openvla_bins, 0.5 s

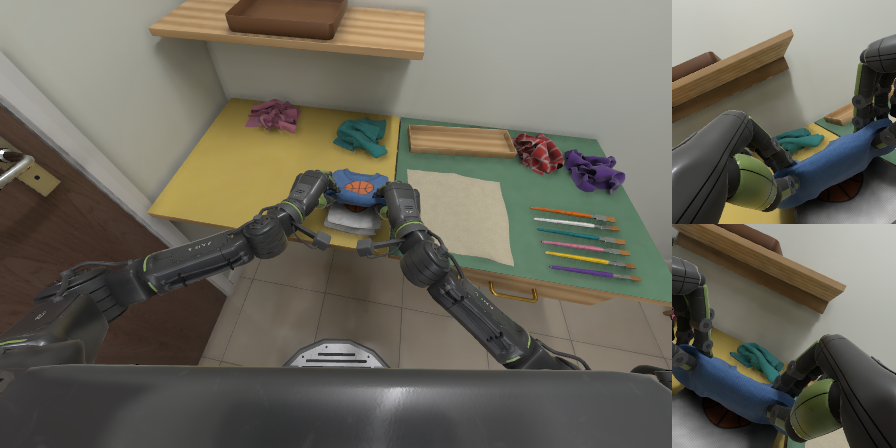R 103 -61 609, -22 -13 97, 8 -99 -11, 4, tips 16 30 124, 23 49 125, 4 49 126, -13 47 121, -28 49 109. L -5 -76 619, 45 -1 89, -22 97 12, 3, tips 15 -36 124, 21 -53 126, 4 -56 125, -12 -48 121, -28 -49 109. Base. Head 1 57. Camera 585, 0 -54 -84

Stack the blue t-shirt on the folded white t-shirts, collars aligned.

126 143 134 137 128 130 0 128 128 128 128 128 128 128 128 128 128 128 128 128 128 128 126 143 134 135 130 126 0 128 128 128 128 128 128 128 128 128 128 128 128 128 128 128 128 128 128 128 128
